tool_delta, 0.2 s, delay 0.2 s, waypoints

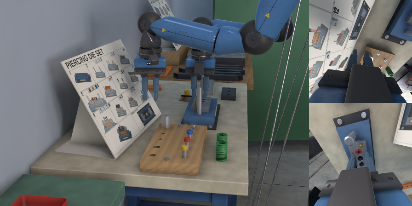R 153 425 1554, 0 100 0, -98 0 22, 28. L -14 393 1414, 0 100 0, 100 0 -6, 22. Base. Camera 513, 0 28 96, 100 1 0

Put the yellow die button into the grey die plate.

R475515485500500514514 L500500501499499499500 B500500500
